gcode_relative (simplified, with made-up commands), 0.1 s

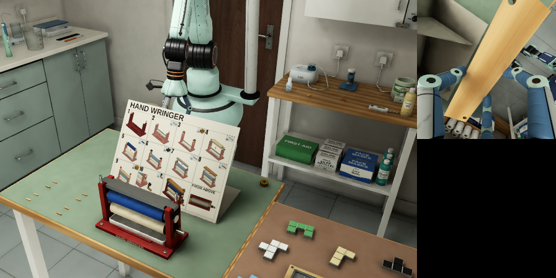R 335 78 162, 17 1 -98, -98 -4 -18, 67, tips 0 -47 147, 34 20 146, -33 20 146. Base. Camera 1409 814 816, -76 -41 -50, -48 87 1

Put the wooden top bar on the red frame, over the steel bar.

G91 G1 X0.5 Y-0.1 Z23.5 A-0.2 B1.3 C-0.6 S52.5
